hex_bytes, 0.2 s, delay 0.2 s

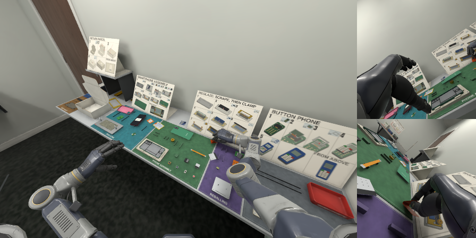R 239 631 531, -42 80 44, -75 -57 33, 0, tips 15 39 124, 17 49 125, 6 44 68, -10 40 61, -21 39 55. L -282 488 310, 51 57 64, -35 82 -45, 96, tips 15 12 123, 21 -106 124, 4 -106 125, -13 -107 122, -28 -104 102. Base. Head 0 40. Camera 663, 0 65 76, 100 0 0

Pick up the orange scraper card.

7CD89B72B800800800FE88008008008008008008008007F38008008007F88017ED800800800800800800000800800800800800800800800800800800800800800800800800800800800
